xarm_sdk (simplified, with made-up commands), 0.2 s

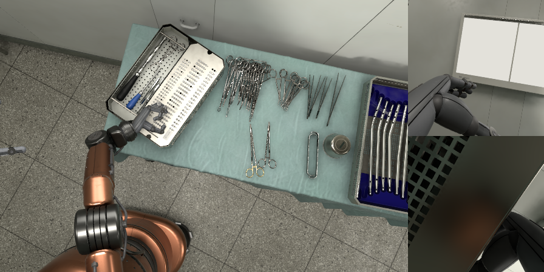R 634 -105 89, 11 -93 -35, 99 10 6, 22, tips 13 16 90, 14 63 91, 6 37 62, -8 34 55. L 499 135 467, 64 -69 -35, -77 -52 -37, 81, tips 13 10 103, 18 -89 104, 3 -89 105, -11 -90 102. Camera 500 -255 1072, 11 3 -99, 22 -98 0
right.set_servo_cartesian([634.5, -105.1, 88.5, 170.8, 69.0, 87.2])
right.set_gripper_position(227)
right.move_thumb(13.3, 15.7, 90.2)
right.move_index(13.8, 62.7, 91.4)
right.move_middle(5.7, 37.0, 62.3)
right.move_ring(-8.2, 33.6, 55.2)
left.set_servo_cartesian([499.5, 134.9, 467.2, -132.8, -59.4, -98.5])
left.set_gripper_position(850)
left.move_thumb(12.6, 10.3, 103.3)
left.move_index(17.8, -89.0, 104.3)
left.move_middle(3.3, -89.5, 105.3)
left.move_ring(-10.6, -90.1, 102.1)

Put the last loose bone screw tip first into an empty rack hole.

right.set_servo_cartesian([634.7, -105.0, 91.6, 170.8, 69.0, 87.2])
right.set_gripper_position(231)
right.move_thumb(13.4, 15.3, 90.7)
right.move_index(14.5, 63.1, 91.2)
right.move_middle(5.7, 37.0, 62.5)
right.move_ring(-8.2, 33.7, 54.8)
left.set_servo_cartesian([499.5, 134.7, 467.2, -132.8, -59.4, -98.5])
